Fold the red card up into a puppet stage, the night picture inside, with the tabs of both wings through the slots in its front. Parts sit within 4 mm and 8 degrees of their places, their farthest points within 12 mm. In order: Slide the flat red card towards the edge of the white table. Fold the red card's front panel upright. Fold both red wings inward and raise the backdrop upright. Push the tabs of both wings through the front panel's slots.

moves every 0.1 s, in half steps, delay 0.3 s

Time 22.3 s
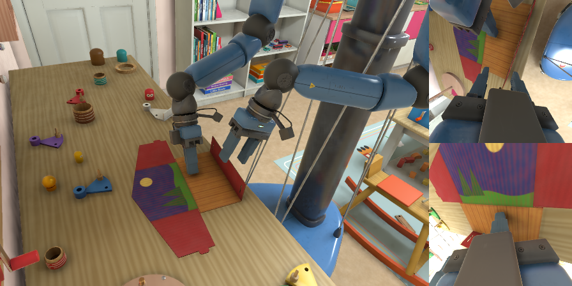C537 R495638398517589458463545581000e538564478 L519617390464592485581539544050e620564398

R437472537509504513529 L460506413521454503500
R434482540510504515500 L459510414521452503500
R430486541510504515500 L457512416520452502500
R431490543510504515500 L454512418520452502500
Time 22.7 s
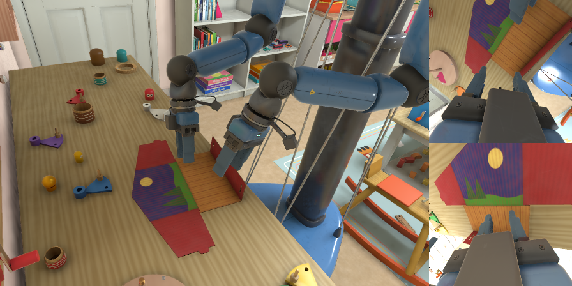C537 R489629402508592463461537584038e540564480 L515615377465593487562534570060e612565399

R431494543510502515500 L450516422518452503500
R433500541510502515500 L445522429518452503500
R437512540509504513500 L445534439517452501500
R445524534509504513500 L450546451517452501500
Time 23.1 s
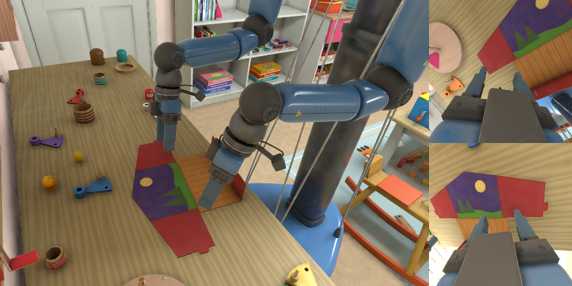C537 R473625412495595470460526588060e537564480 L504618356468594490527519594060e596565394

R464536523510504515500 L470554471518452500500
R485540510510504515500 L488556489517454501500
R495532504508502512500 L500544500513464502500
R500520503504502507500 L503528503510474502500
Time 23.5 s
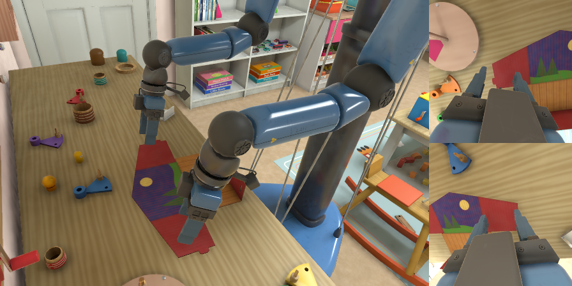C537 R459628420485596477460515590060e533563479 L492625342470595492490505599060e580561384

R501510502501502504500 L501512502506486500500
hold
hold
hold
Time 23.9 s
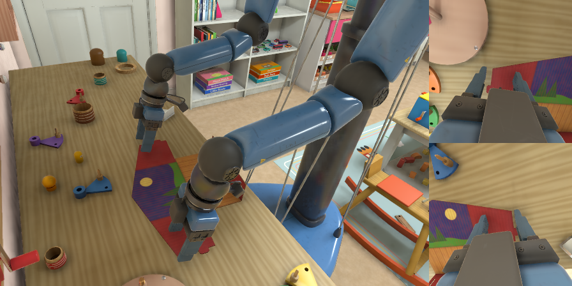C537 R456635422476596483461507592060e534563478 L491635340471595494463495593060e576559382

hold
hold
L501498502
hold
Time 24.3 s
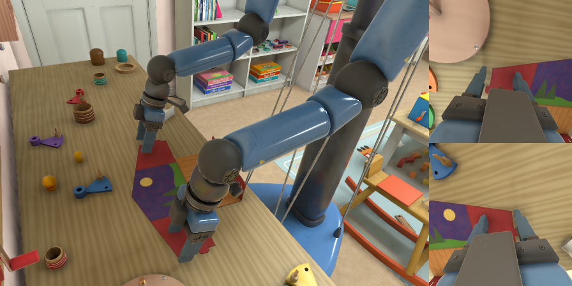C537 R456635422475595483461506592060e534563479 L491635340471596494461494592060e575559381

L501500502
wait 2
R503512500 L498508504
R504522502 L498518510
R504518499 L498516510498500501500
